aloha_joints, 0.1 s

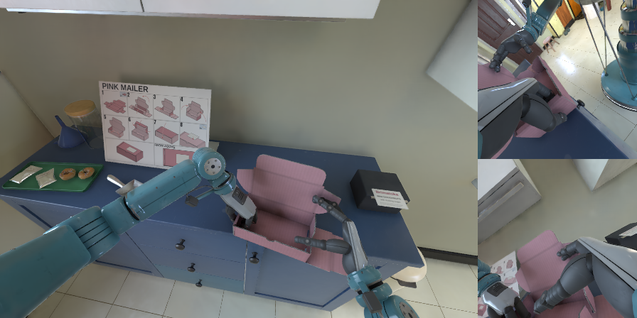R joints -13 23 -15 116 135 -8 -48, 427 -112 917, 42 90 -13, 88 -38 28, 96, tips 15 -10 124, 21 103 125, 4 103 126. L joints 47 22 -50 90 69 -82 -54, 440 66 819, 2 10 -99, 19 98 10, 3, tips 16 -39 123, 22 -57 124, 4 -58 124. Torso joints 302. Base. Head 10 44. Camera 151 14 1361, 71 13 -69, 18 -98 0
[0.828, 0.382, -0.876, 1.563, 1.202, -1.439, -0.941, 0.03, 0.016, -0.039, 0.123, 0.022, -0.057, 0.124, 0.004, -0.058, 0.124, -0.224, 0.399, -0.262, 2.028, 2.359, -0.135, -0.831, 1.00, 0.015, -0.010, 0.124, 0.021, 0.103, 0.125, 0.004, 0.103, 0.126, 0.302, 0.000, 0.000, 0.000, 0.176, 0.767]

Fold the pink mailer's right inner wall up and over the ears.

[0.827, 0.382, -0.878, 1.560, 1.199, -1.438, -0.943, 0.00, 0.020, -0.073, 0.104, 0.020, -0.034, 0.113, 0.005, -0.048, 0.119, -0.265, 0.399, -0.234, 2.049, 2.358, -0.155, -0.832, 1.00, 0.015, -0.009, 0.124, 0.021, 0.103, 0.125, 0.004, 0.103, 0.125, 0.302, 0.000, 0.000, 0.000, 0.176, 0.767]
